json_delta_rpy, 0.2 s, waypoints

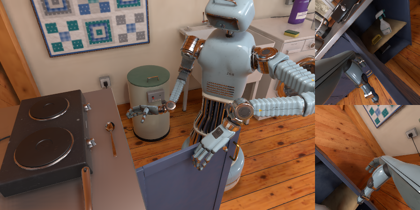R 275 -473 596, 96 -9 -26, -9 -100 0, 99, tips 16 31 129, 25 147 127, 6 147 127, -12 147 123, -27 150 106. L 538 80 787, -16 27 -95, -68 67 30, 108, tips 16 -23 126, 25 -155 127, 6 -155 127, -11 -156 122, -28 -156 103. Camera 1170 176 1512, -70 -38 -60, -46 89 -3

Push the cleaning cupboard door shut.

{"right": {"position": {"x": 0.0, "y": 0.0, "z": -0.1}, "thumb": {"thumb_x": -0.2, "thumb_y": -0.3, "thumb_z": 0.0}, "index": {"index_x": -0.5, "index_y": -0.3, "index_z": -0.8}, "middle": {"middle_x": -0.1, "middle_y": 0.0, "middle_z": 0.0}, "ring": {"ring_x": 0.1, "ring_y": -0.6, "ring_z": 0.3}, "little": {"little_x": -0.8, "little_y": -0.5, "little_z": 0.0}}, "left": {"position": {"x": -24.3, "y": -36.9, "z": 0.1}, "rotation": {"roll": -1.3, "pitch": 5.9, "yaw": 2.9}, "index": {"index_x": 0.2, "index_y": -0.2, "index_z": -0.1}}}
